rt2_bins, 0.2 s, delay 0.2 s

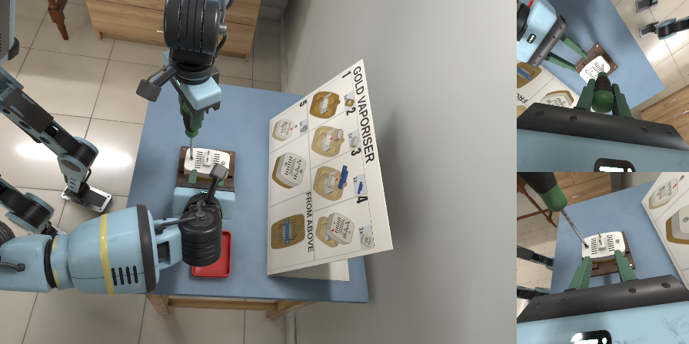R 569 47 94, -30 76 -58, 93 36 0, 42. L 508 90 219, 0 0 -100, -83 55 0, 29. Camera 689 -266 758, -3 49 -87, 91 38 18

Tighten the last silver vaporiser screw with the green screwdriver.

0 128 128 128 128 128 128 158 127 130 128 128 128 40 254
